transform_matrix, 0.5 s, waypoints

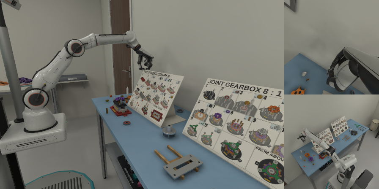R 829 135 241, 1 0 -100, 100 -2 1, 0, tips 24 52 154, 26 77 157, 9 64 89, -14 61 79, -31 59 72. Base. Camera 232 -1001 387, 43 86 -26, 89 -45 -1
matrix: 0.015 1.000 0.007 0.829 1.000 -0.015 0.004 0.135 0.004 0.007 -1.000 0.241; gripper: 0.000; thumb: 0.024 0.052 0.154; index: 0.026 0.077 0.157; middle: 0.009 0.064 0.089; ring: -0.014 0.061 0.079; little: -0.031 0.059 0.072
base: 0.000 0.000 0.000

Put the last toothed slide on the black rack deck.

matrix: 0.041 0.999 0.014 0.663 0.999 -0.041 -0.007 0.067 -0.006 0.014 -1.000 0.231; thumb: 0.026 0.061 0.150; index: 0.027 0.069 0.153; little: -0.030 0.059 0.073
